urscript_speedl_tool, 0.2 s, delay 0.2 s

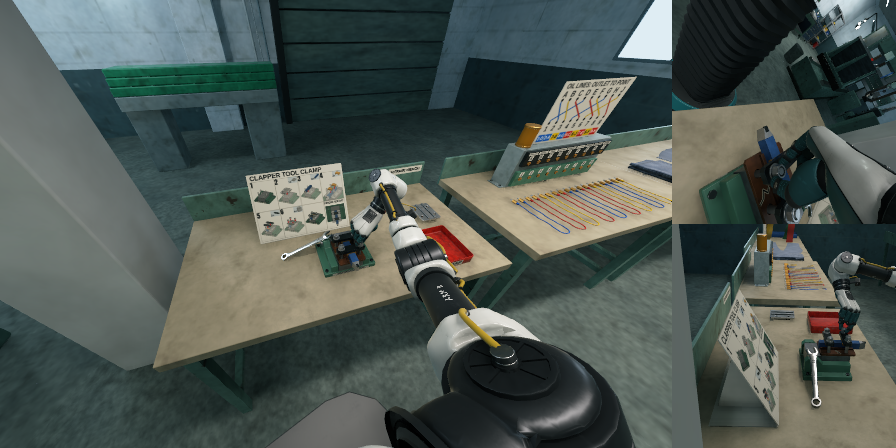R 88 575 579, -18 97 18, -68 1 -73, 7, tips 17 33 124, 16 63 126, 6 45 63, -10 43 55, -22 42 51. Base. Camera 1568, 0 65 76, 100 0 0

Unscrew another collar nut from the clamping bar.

speedl(in_tool([0.006, -0.001, -0.002, 0.37, 0.00, 1.48]), a=5)
rq_move(220)
set_thumb([0.000, 0.000, 0.000])
set_index([0.000, 0.000, 0.000])
set_middle([0.000, 0.000, 0.000])
set_ring([0.000, 0.000, 0.000])
set_little([0.000, 0.000, 0.000])
set_base([0.000, 0.000, 0.00])
